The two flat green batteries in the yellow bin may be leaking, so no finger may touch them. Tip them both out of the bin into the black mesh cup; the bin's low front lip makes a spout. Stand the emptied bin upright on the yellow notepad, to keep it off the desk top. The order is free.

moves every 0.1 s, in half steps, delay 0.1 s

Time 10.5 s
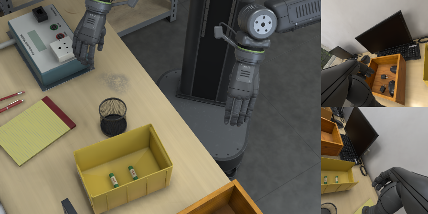C555 R468758464498600494461494408044t513512604i518568605m503569605r490567602l477570592e428726549 L550745421500600500521500598081t513510603i518411604m503411605r489410602l476412586e624693474

R599562434491530495500t501518497i500490499m500497500e557446368 L539498492
R595564435491530494500t500501500i500498500m500498500e576450365 L517498498
R593568434494532492500e590460367
R592572436496534491500e603468373
R590578437501538490500t500496500e620474377
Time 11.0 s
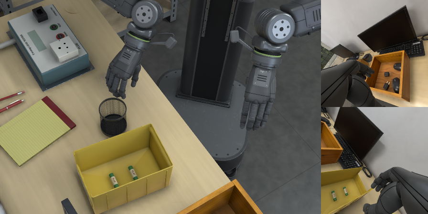C555 R489773448500599489441491420037t513516604i518565605m503566605r490566602l477567592e441715519 L557745419500600500521500598081t513510603i518411604m503411605r489410602l476412586e631695475

R586582443505542491500e630484388
R576586448506544491500e636494402
R564586455510544492500e634506418
R549582466512542493500e616518438
R536576475514538494500e598534452
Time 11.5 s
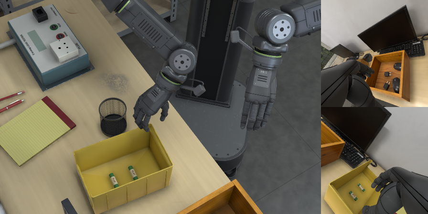C555 R507793434503600495416500445040t513513604i518565605m503566605r490566602l477567592e474712492 L557745419500600500521500598081t513510603i518411604m503411605r489410602l476412586e631695475

R521568485514528495500e569542467
R512556493513520499500e546548477
R504536499e524532488
Re510518494
hold
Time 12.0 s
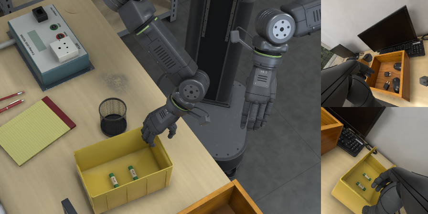C555 R510804432504600502409505458040t513513604i518565605m503566605r490566602l477567592e484719488 L557745419500600500521500598081t513510603i518411604m503411605r489410602l476412586e631695475

hold
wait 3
L499496504
R499496504
hold
hold
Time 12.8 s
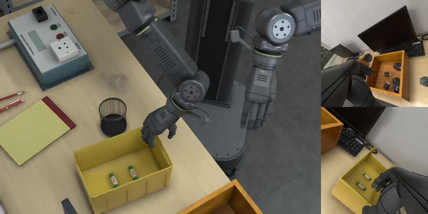C555 R510805432504600502409505458040t513513604i518565605m503566605r490566602l477567592e484719487 L557745419500600500521500598081t513510603i518411604m503411605r489410602l476412586e631695475

hold
R499524502
R501552502
R501580504
R501590502t500503500i500497500m500497500r500497500l500497500
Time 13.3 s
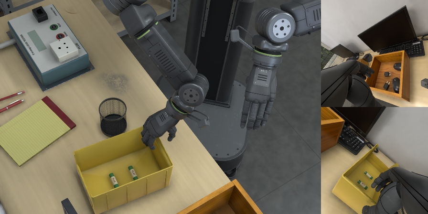C555 R510810432504600502409505458040t513513604i518565605m503566605r490566602l477567592e485722487 L557745419500600500521500598081t513510603i518411604m503411605r489410602l476412586e631694475

R499586502t500508500i500491500m500492500r500491500l500491500
R499576502t500512500i500488500m500488500r500488500l500488500
R499558504t500504500i500499500m500497500r500494500l500494500e503560503
R499544504t501510498i500495498m500498499r500495500l500495500
R499526504t500501500i500496500m500498500l500498500
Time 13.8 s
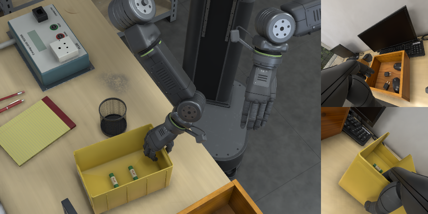C555 R510828433504600502409505458021t513523604i518556605m503557605r490555602l477556592e488738486 L557745419500600500521500598081t513510603i518411604m503411605r489410602l476412586e631695475

Rt500502500i500496500m500496500l500498500
Rt499501501i500497501m500496501r500496500l500497500
Rt500503500i500495500m500495500r500494500l500495500
Rt500503500i500495500m500495500r500494500l500495500
Rt500504500i500494500m500494500r500494500l501495500
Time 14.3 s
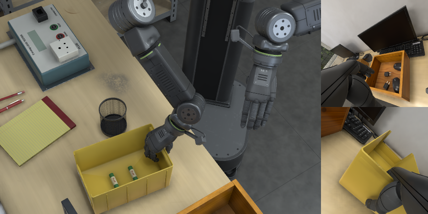C555 R510829433504600503409505458011t513527604i518550606m503551605r489549603l476551592e488739486 L557745420500600500521500598081t513510603i518411604m503411605r489410602l476412586e631695475

Ri500494500m500495500r500494500l501495500
Rt500504501i500494500m500495500l500495500
Rt500504500m500495499r500499499
R501506502t500505500i500498499m500496500l500498500
R501506502499500498500t501510496i499493497m500497498r500497499l501496500
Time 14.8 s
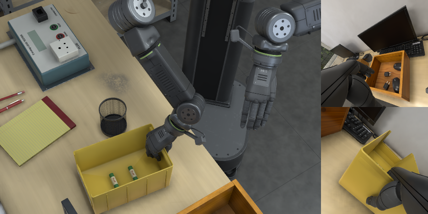C555 R510829432504600503409505458000t513531605i518544606m503544606r489544603l476544592e488739486 L557745420500600500521500598081t513510603i518411604m503411605r489410602l476412586e631695475

Rt503524489i498485494m501494496r501496498l501496500
Rt505535478i498479489m501490493r501494498
Rt506537477i497479489
Rt505538476i496478488m500490495l501497499
Rt505537477l502497499 L499500502
Rr501494497
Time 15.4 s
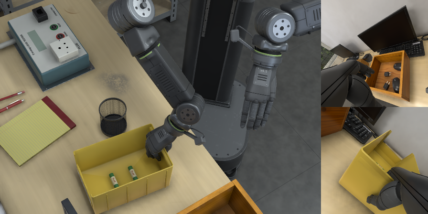C555 R510829432504600503409505458000t513533604i518542606m505543605r489543602l476541592e488739486 L557745420500600500521500598081t513510603i518411604m503411605r489410602l476412586e631695475

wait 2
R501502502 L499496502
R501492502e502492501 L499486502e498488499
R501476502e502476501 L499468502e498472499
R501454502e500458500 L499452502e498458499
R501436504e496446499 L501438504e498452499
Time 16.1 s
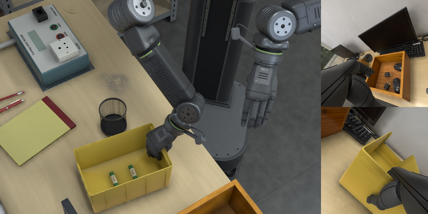C555 R510827432504600503409505458000t513533604i518542606m505542605r489542602l477541592e488737486 L557742419500600500521500598081t513510603i518411604m503411605r489410602l476412586e631693475

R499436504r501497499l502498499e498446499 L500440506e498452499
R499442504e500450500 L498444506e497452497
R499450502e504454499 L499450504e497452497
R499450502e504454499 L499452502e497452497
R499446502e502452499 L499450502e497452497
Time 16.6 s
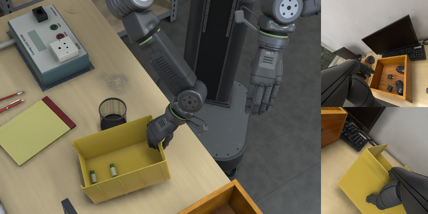C555 R510814432505600502409506458000t515533604i518543606m505542605r490541602l478540592e487725486 L557729420500600500521500598081t513510603i518411604m503411605r489410602l476412586e631681475

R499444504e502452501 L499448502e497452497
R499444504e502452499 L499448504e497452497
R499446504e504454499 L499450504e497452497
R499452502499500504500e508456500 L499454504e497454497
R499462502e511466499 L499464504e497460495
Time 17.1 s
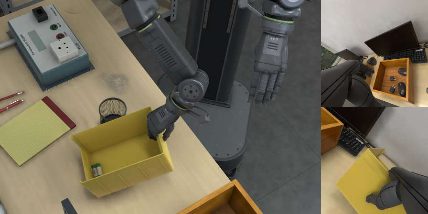C555 R510802433506600503409506458000t515533604i518543606m505541605r490540602l478540592e487712486 L557717419500600500521500598081t513510603i518411604m503411605r489410602l476412586e631668475

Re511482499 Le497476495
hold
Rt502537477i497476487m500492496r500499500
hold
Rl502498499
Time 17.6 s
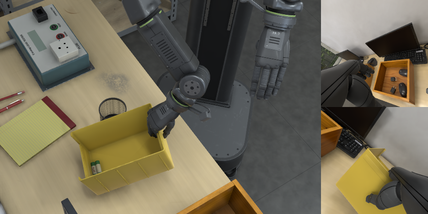C555 R510800432505600503409506458000t515533605i518543606m506542605r490541602l478540592e488709486 L557715419500600500521500598081t513510603i518411604m503411605r489410602l476412586e631665475

hold
R499498504m497491494r500498499
R496518501
R492542500e504554507
R494560500499500504500e514568510
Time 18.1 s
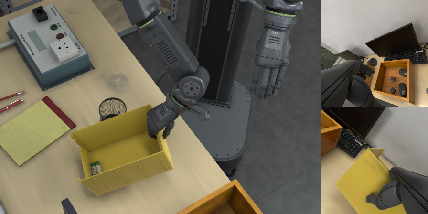C555 R510802432505600503409506458000t515533605i518543606m507541605r489540602l478540592e488710486 L557715419500600500521500598081t513510603i518411604m503411605r489410602l476412586e631665475

R501566504
R514566508497500503500e534568513
R524564511t501537477l502498499e536570518
R526562511e543566518
R524560511e544562522
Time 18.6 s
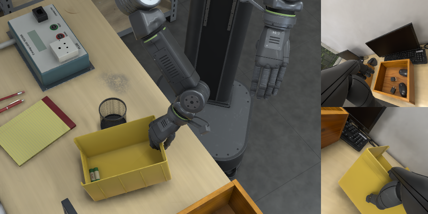C555 R512817433504600502409504458000t515533604i518543606m507542605r489540602l479539591e492725489 L557715419500600500521500598081t513510603i518411604m503411605r489410602l476412586e631665475

R521552508e539556523
R514542508501500498500t500529484i498482491l500500499e531550523 L499498502
R509526506t499511496i499494498m499497499r500499500l500501500
Rt500499500i500501500m500501500r500501500
Rr500502500l500502501
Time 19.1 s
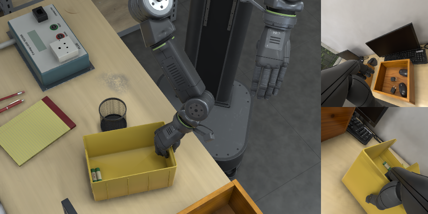C555 R515826434504600502409505459000t515532605i518544606m507542604r489539602l480538590e500736493 L557715419500600500521500598081t513510603i518411604m503411605r489410602l476412586e631665475

Rt500499499i500502500m501502500r500503500l500502500
Rt500499499i500504500m501503500r500504500l500503500
Rt499496500i500509500m501507501r500509500l499509501
Rt498492500i500511499m499509501r500508500l498511501
Rt498494500i500510498m497508500r500508500l498511501
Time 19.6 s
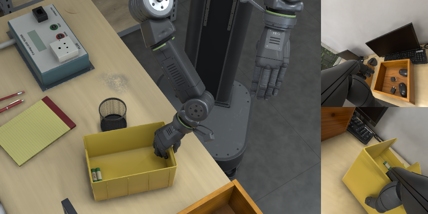C555 R515827434504600502409505458007t515528604i518547606m508548605r490547602l479545591e500737493 L557715419500600500521500598081t513510603i518411604m503411605r489410602l476412586e631665475

Rt498497500i500506500m497504500r500506501
Rt499500500l499505500
Rm499501500l499503500
Ri500499500m499501500r500501500
Rl500501500
hold
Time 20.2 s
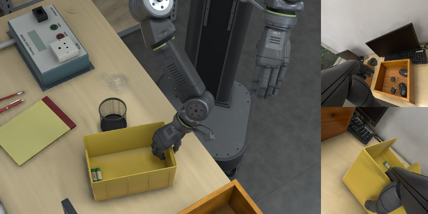C555 R516827434504600502409505458018t513524604i518555606m504554605r490555602l477556592e500737493 L557715419500600500521500598081t513510603i518411604m503411605r489410602l476412586e631665475

hold
R500500500498516499500e520518510
R502504499498530499500i500499500r500499500l500499500
R502510499500532500500t500505499i500496499m500499500
R499512502500524500500t500502500i500499500
R498508506t500504499i500497499
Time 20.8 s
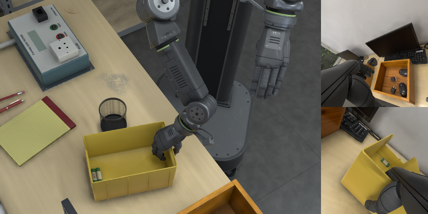C555 R516828433505600501405505471016t513525604i518553605m504554605r490554602l477556592e506740495 L557715419500600500521500598081t513510603i518411604m503411605r489410602l476412586e631665475

Rt500499500i500501500
R500504506500502500500t500501500i500498500m500497500r500497500l500497500
Rt500502501i500497501m500495500r500495500l500495500
Ri500496500m500495500r500495500l500495500
Rt500504500i500494500m500495500r500494500l500494500
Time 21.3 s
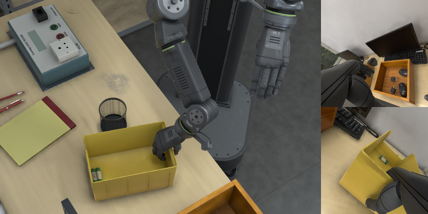C555 R516829433505600502403506476011t513528604i518551605m504551605r489551602l477553592e511741496 L557715419500600500521500598081t513510603i518411604m503411605r489410602l476412586e631665475

Rt499505500i500494500m500495500r500494500l500494500
Rt499505500i500494500m500495500r500494500l501494500
Rt500501500i500497500m500499500r500495500l501496500
Rt502514494i499492496m500497498r500497499l501496500
Rt504528485i499485492m500494496r501495497
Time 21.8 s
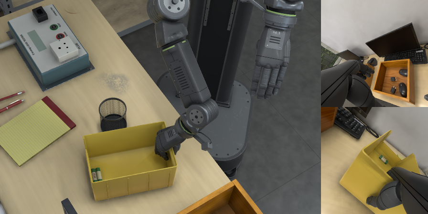C555 R516829433505600503403506476001t513531605i518544606m504545606r489544603l477544592e511741496 L557715419500600500521500598081t513510603i518411604m503411605r489410602l476412586e631665475

Rt505536477i498481488m500491494r501493497
Rt505534478i500481489m501492495r501494497l501498499
Rt505535478i500480490m501492496l501497499
R498498506r502493497e493506504
R499478504497498495500e448496492
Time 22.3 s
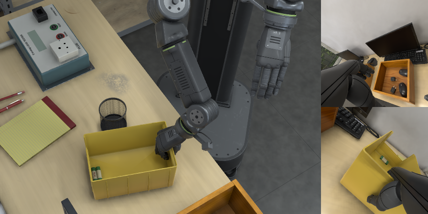C555 R516829433505600503403506476000t513533604i517543605m504543604r489543602l476542592e511742496 L557715419500600500521500598081t513510603i518411604m503411605r489410602l476412586e631665475

R497454503499496489500r501494497e413480485
R494428498499494481500e393454475
R494416500503494474500e395434474
R491396502505492468500e396410472
R491380502509488465500e402402480
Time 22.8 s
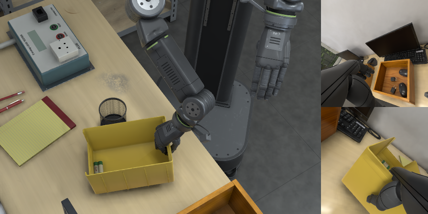C555 R516820433515599503405516473000t514533604i517543605m503542604r489541602l477540592e494735493 L557715419500600500521500598081t513510603i518411604m503411605r489410602l476412586e631665475

R491366502509486465500e410396488
R493364502511486466500e424394496
R491364502510492463500e435402501
R487368501511498461500e439420512
R481374501509506461500e441432519
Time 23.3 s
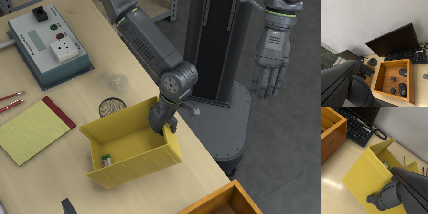C555 R515792433541590512416543467000t514533604i517543606m503542604r489540601l477539591e473713491 L557715419500600500521500598081t513510603i518411604m503411605r489410602l476412586e631665475

R477382502508510463500t503534478i498479488r501497499e446440523
R475402501506512469500e457454521
R477422502505510474500
R485452502
R493476504502504494500
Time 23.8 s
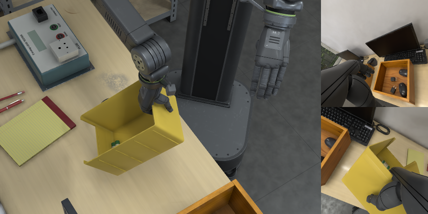C555 R512769433565575513429566475000t514534604i518543605m503542604r489541602l477539591e461701497 L557715419500600500521500598081t513510603i518411604m503411605r489410602l476412586e631664475

hold
R499496502t502534479r501496498
hold
R499494502
R493480504501504498500
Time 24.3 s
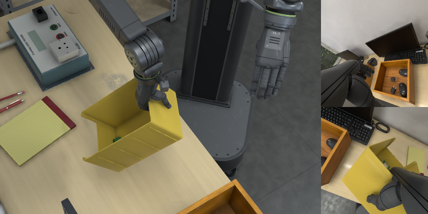C555 R511766433568573512431568477000t514534604i518543605m503542604r490541602l477539591e460701498 L557715419500600500521500598081t513510603i518411604m503411605r489410602l476412586e631664475

R484464504501508490500
R476448506501514482500
R473442509501516475500
R467442514502520471500
R464448517500522469500
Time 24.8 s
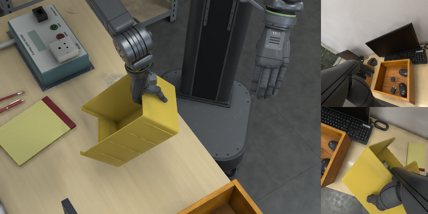C555 R507757433577564506438577483000t514534604i518543605m503542604r490540602l477539591e452699504 L557715419500600500521500598081t513510603i518411604m503411605r489410602l476412586e631664475

R462458525501524467500
R460472533499526466500
R462484541497528466500t501534479m501494497
R462494548495528465500
R464504557494528467500
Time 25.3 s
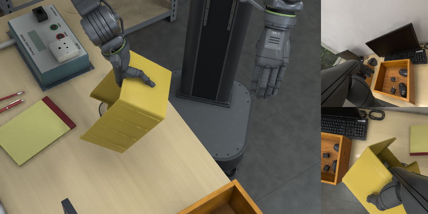C555 R499750439590541489458590492000t514534604i518544606m503542604r490541602l477539591e439702519 L557715419500600500521500598081t513510603i518411604m503411605r489410602l476412586e631664475

R466512563493528471500
R470516564492528475500
R472516563494526478500
R478512556493522481500t500533479i497477487
R482510549494518484500
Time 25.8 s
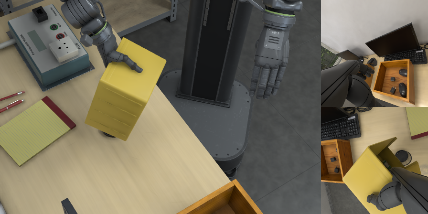C555 R492752451592520467477597494000t514534604i518544606m503543604r490541602l477539591e430707539 L557715420500600500521500598081t513510603i518411604m503411605r489410602l476412586e631664475

R487506540495514488500
R492502531496510491500
R497500520
hold
hold
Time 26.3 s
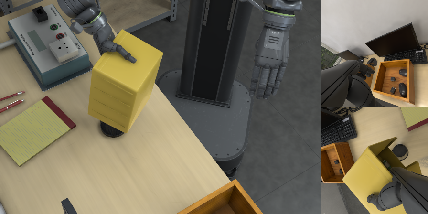C555 R489754458590512458484598492000t513534604i518544606m503543604r490541602l477539591e428707548 L557715419500600500521500598081t513510603i518411604m503411605r489410602l476412586e631664475

hold
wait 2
R505496504
hold
R505496504501500498500
hold
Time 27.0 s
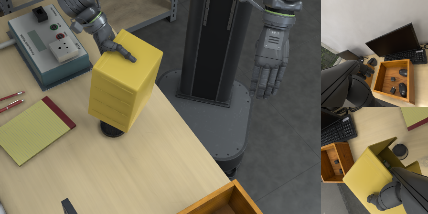C555 R489754458590512458484598493000t513534604i518544606m503543604r490541602l477539591e428707548 L557715419500600500521500598081t513510603i518411604m503411605r489410602l476412586e631664475

hold
hold
R490502506497500495500
R479508509494500490500
R470516511494500486500
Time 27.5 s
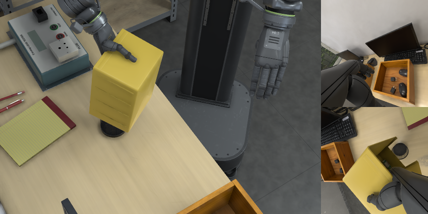C555 R489754458590510458485599492000t513534604i518544606m503543604r490541602l477539591e428707548 L557715419500600500521500598081t513510603i518411604m503411605r489410602l476412586e631664475

R468520512494500486500
R469514514492500483500
R469508516491500481500
R471500517491500481500t500533480m502493496
R472500517491500481500
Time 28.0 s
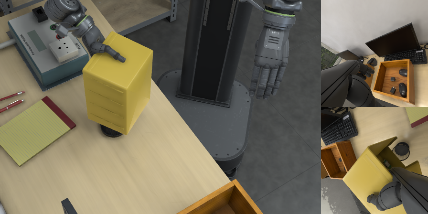C555 R482757461591497458498599487000t513534604i518544606m503543604r490541602l477539591e428710553 L557715419500600500521500598081t513510603i518411604m503411605r489410602l476412586e631664475

R472500517491500481500
R471500517491500481500i498476486m499495498
R470502519491498479500
R471502517491498479500
R472504517491500479500m500494497
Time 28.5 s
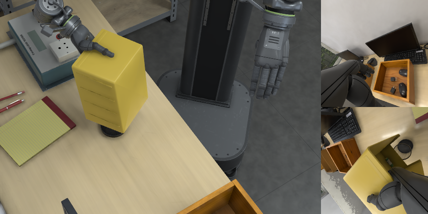C555 R475757464589480459512597480000t513534604i517544606m504543605r490541602l477539591e428712557 L557715419500600500521500598081t513510603i518411604m503411605r489410602l476412586e631664475

R472504517489500478500
R472506517489500480500
R475506516491500481500
R484502512494500486500
R494500507
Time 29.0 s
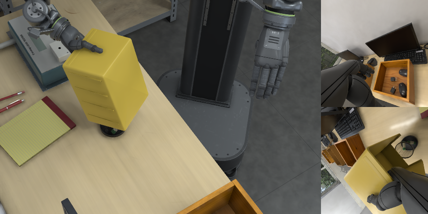C555 R467758468585463462528592473000t513534604i517544605m503543604r490541602l477539591e428715558 L557715419500600500521500598081t513510603i518411604m503411605r489410602l476412586e631664475

hold
hold
hold
hold
hold
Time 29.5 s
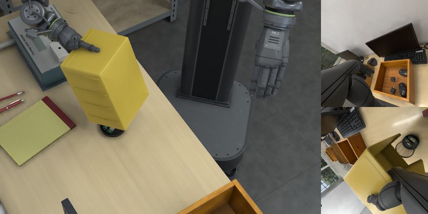C555 R466758469584461462530591472000t513534604i517544606m503543604r490541602l477539591e428715558 L557715419500600500521500598081t513510603i518411604m503411605r489410602l476412586e631664475

hold
R516492496504500509500
R530488489508500517500
R546484483514500526500
R555484480516500533500
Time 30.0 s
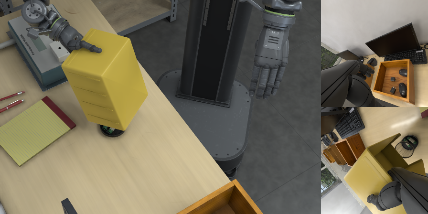C555 R468758468586465461526593474000t513534604i517544605m503543604r490541602l477539591e428714558 L557715419500600500521500598081t513510603i518411604m503411605r489410602l476412586e631664475

R565480474517500538500
R572474470516500540500
R577470467516502542500e500474452
R574472464516500542500
R540478467514496539500
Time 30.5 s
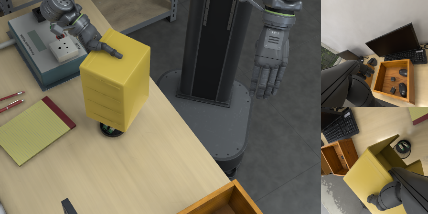C555 R482755461591496459499599487000t513534604i517544605m503543604r490541602l477539591e428710554 L557715419500600500521500598081t513510603i518411604m503411605r489410602l476412586e631664475

R504484470515488537500
R471490476515482537500
R458494478515478537500
R454500479513478537500
R453504481510476538500
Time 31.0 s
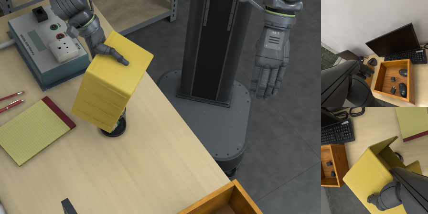C555 R483753455591527469470595496000t513534604i517544605m503543604r490541602l477539591e429705542 L557715419500600500521500598081t513510603i518411604m503411605r489410602l476412586e631665475

R455510484510476538500t499533480m501494497
R456512486508476538500
R457518490508476539500
R456520494506476539500
R457526499504476540500e513484466
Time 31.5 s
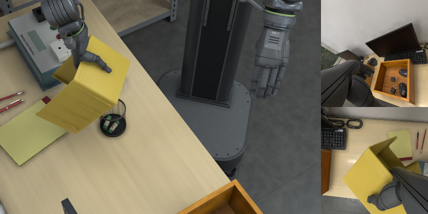C555 R472757451584554488445584496000t512534604i517544605m504543604r490541602l477539591e432703532 L557715419500600500521500598081t513510603i518411604m503411605r489410602l476412586e631665475

R458530501502476540500e512482470
R461534506500476539500e513484476
R459536512500476539500e508492486
R460540518500474539500t500533480m500495498e505498491
R461544522498474539500e501504496
